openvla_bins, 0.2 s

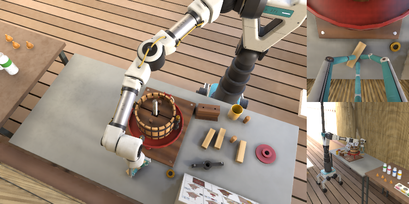R -74 298 1021, 2 48 88, 62 69 -39, 18, tips 0 -15 199, 13 8 199, -13 8 199. Base. Camera 1091, -2 -48 -88

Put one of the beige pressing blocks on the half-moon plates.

128 132 137 128 128 128 47 128 120 128 135 131 128 122 132 128 128 128 128
